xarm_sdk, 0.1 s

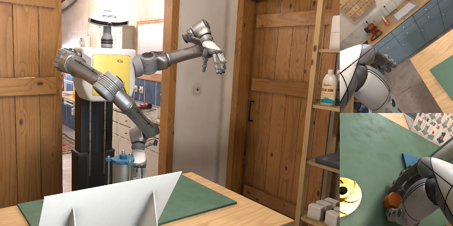R 474 -6 28, 0 0 -100, 87 -49 0, 23, tips 15 30 134, 27 71 135, 7 67 135, -11 46 60. L 521 340 553, 0 0 -100, -100 0 0, 104, tips 9 10 133, 25 -112 135, 7 -113 135, -11 -113 131. Base. Camera 1878 -830 626, -81 56 -16, 56 83 4
right.set_servo_cartesian([473.9, -5.8, 27.9, -179.9, -0.1, 60.8])
right.set_gripper_position(191)
right.move_thumb(15.1, 29.7, 134.0)
right.move_index(26.9, 70.9, 135.3)
right.move_middle(6.6, 67.4, 135.0)
right.move_ring(-11.4, 46.2, 60.0)
left.set_servo_cartesian([521.4, 340.4, 553.0, 179.9, 0.0, -90.0])
left.set_gripper_position(850)
left.move_thumb(8.8, 9.9, 133.1)
left.move_index(24.9, -112.5, 134.8)
left.move_middle(6.5, -112.5, 135.3)
left.move_ring(-11.4, -113.2, 131.3)
base.move(0.0, 0.0, 0.0)

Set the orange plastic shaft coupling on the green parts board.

right.set_servo_cartesian([473.7, -5.5, 40.0, -179.8, -0.1, 60.9])
right.set_gripper_position(270)
right.move_thumb(14.2, 23.7, 134.0)
right.move_index(26.4, 77.9, 135.3)
right.move_middle(6.6, 77.0, 135.0)
right.move_ring(-11.5, 45.2, 63.0)
left.set_servo_cartesian([521.4, 340.3, 553.1, 179.8, 0.1, -90.0])
